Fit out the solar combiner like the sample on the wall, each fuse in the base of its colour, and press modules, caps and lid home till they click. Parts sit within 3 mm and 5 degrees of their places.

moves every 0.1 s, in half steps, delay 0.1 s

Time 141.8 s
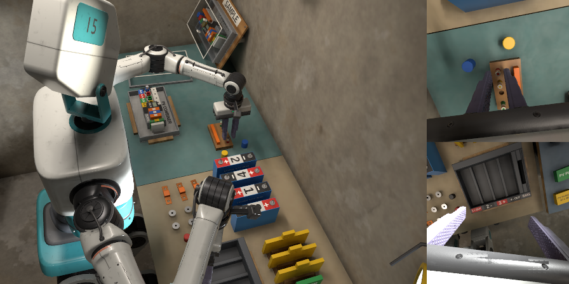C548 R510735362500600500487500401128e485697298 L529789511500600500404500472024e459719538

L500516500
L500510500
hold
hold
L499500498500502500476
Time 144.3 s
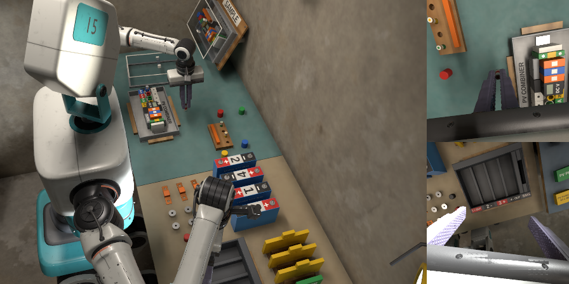C548 R510735362500600500487500401128e485698298 L481775542501600500404501471009e407708558

L408492562501498502500
L407492560
L409492559
L411494559
L421502553500498500500e432480472
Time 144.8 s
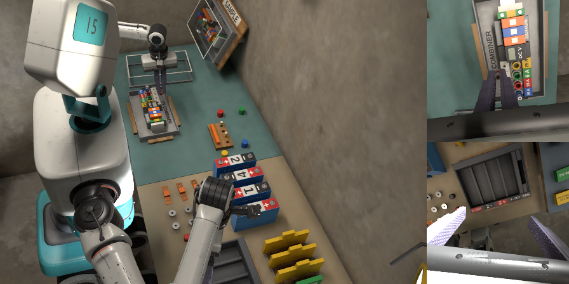C548 R510735362500600500487500401128e485698298 L456773559500600500404500470009e381699552

L435508543e450488476
L460512525e471494485
L483514511
L495510504
hold
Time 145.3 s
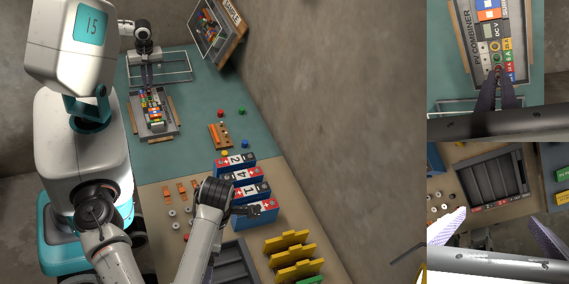C548 R510735362500600500487500401128e485698298 L446776566500600500405500470009e373697548

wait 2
L502502499
L502506499
L500512500
L500516500
L500522500
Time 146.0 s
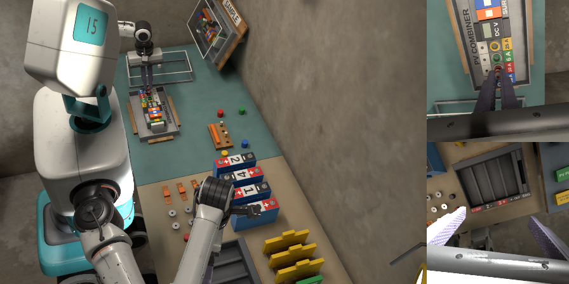C548 R510735362500600500487500401128e486698298 L446778566500600500405500470009e374697549

L500524500
L500522500
L500518500
L500510500
L500504500
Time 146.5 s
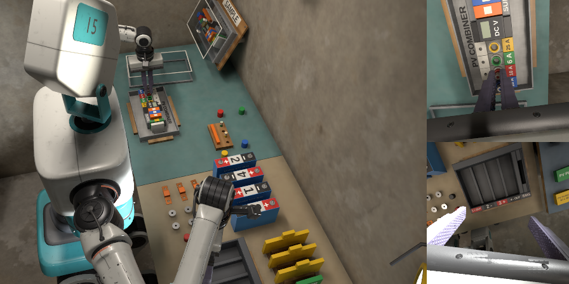C548 R510735362500600500487500401128e486698298 L446783566500600500405500469009e375697549

hold
hold
L500502500498500501510
hold
L500502500500500500500
hold
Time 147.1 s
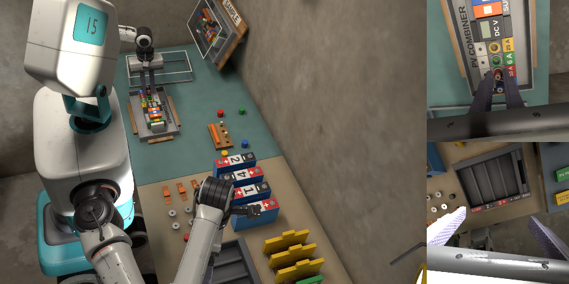C548 R510735362500600500487500401128e486698298 L446783566500600500405500470019e375697549

L500492500
L500482500
L509470497
L522462490
L545470479500500500505
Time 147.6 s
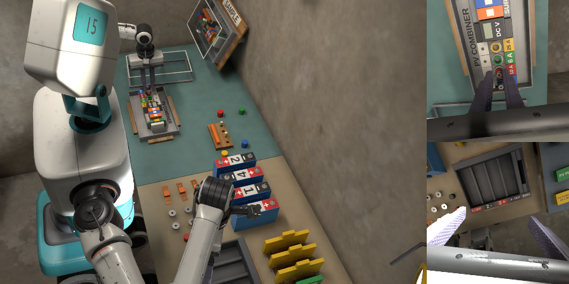C548 R510734362500600500487500401128e486698298 L448777565500600500405500469019e376698550

L570488470
L586504466
L592510461500502500500
L593512459
L595512458
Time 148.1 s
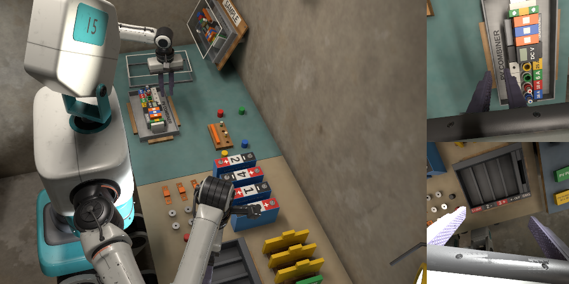C548 R510734362500600500487500401128e486698298 L471778555500600500405500470024e396705557

L596512460500502500500
L594512461e597518502
L594512461e594518495
L596510460e598520487
L593512459
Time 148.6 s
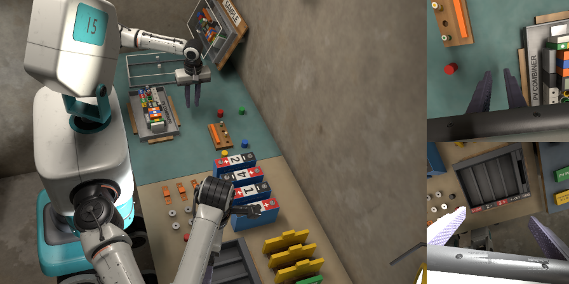C548 R510735362500600500487500401128e486698298 L498781543499600500404499471024e424712556

L594510461
L590510462499502498500
L585510464
L566508471
L541504483
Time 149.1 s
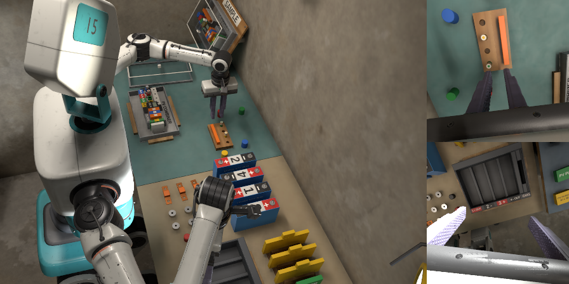C548 R510735362500600500487500401128e486698298 L521784533499600499404499472024e447715547

L521502492
hold
L500500500502500499500
hold
hold
